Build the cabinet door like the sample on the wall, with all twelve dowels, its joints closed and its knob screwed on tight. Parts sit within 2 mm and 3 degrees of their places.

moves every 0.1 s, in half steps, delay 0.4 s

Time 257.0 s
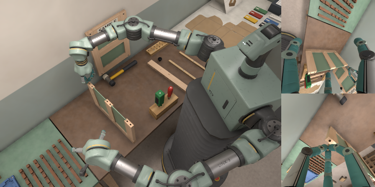C558 R417736423493600500582506443003t500490646i508504646m492505646e487673451 L440726322470589535405472489142t500582647i572458646m428458646e524680277

R509508507504498499500t500505498i494497497
R509514509
R509516507t500506497i492496496m508495496
R506516503
R506516499502500502500i493496496m507496496
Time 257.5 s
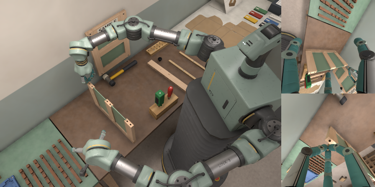C558 R417737424493600500582506443004t500490646i508504646m491504646e488673452 L440727322470589535405472489142t500582647i572458646m428458646e524680277

R504516499t500505497
R504516499i494496496
R504512499t500505498m506496497
Rt500505498i493496496m507495496
Rt500507497i491495495m509494495
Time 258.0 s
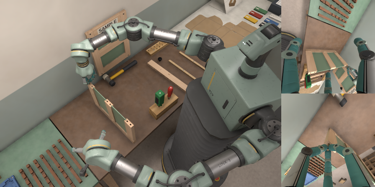C558 R418741425493600502582507444003t500490646i508505646m491504646e488675452 L440727322470589535405472489142t500582647i572458646m428458646e524680277

Rm510494494
hold
R504504499m509495495
hold
hold
